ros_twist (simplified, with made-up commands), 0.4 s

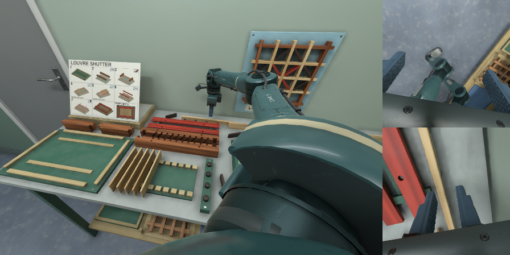R 440 -664 61, 0 0 -100, 46 -89 0, 28. L 309 387 146, 0 0 -100, 72 -69 0, 110. Base. Head -50 38. Camera 85 -66 492, 51 -60 -62, -77 -64 0

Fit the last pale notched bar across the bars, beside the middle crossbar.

right_twist: {linear: {x: -0.014, y: 0.022, z: -0.015}, angular: {x: 0.00, y: 0.00, z: 0.00}}
right_gripper: {position: 0.028}
left_twist: {linear: {x: 0.000, y: 0.000, z: 0.000}, angular: {x: 0.00, y: 0.00, z: 0.00}}
left_gripper: {position: 0.110}
cmd_vel: {linear: {x: 0.000, y: 0.000}, angular: {z: 0.000}}
head: {pan: 0.00, tilt: 0.00}
